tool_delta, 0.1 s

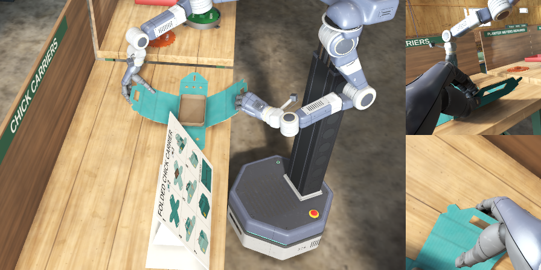R -207 1248 1485, 50 84 -19, -86 52 3, 90, tips 15 -6 125, 21 99 125, 4 99 126, -13 100 122, -28 100 105. L 187 1226 1442, -37 61 70, 73 65 -19, 0, tips 15 -40 123, 20 -52 125, 4 -51 124, -13 -48 121, -27 -50 109. Base. Camera 2199, 2 70 71, 100 -3 0

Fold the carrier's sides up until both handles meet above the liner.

R500500500499500500501t500500500i500500500m500500500r500500500l500499501 L497482498491504485500t502475488i500518491m500502499r501504498l500499500
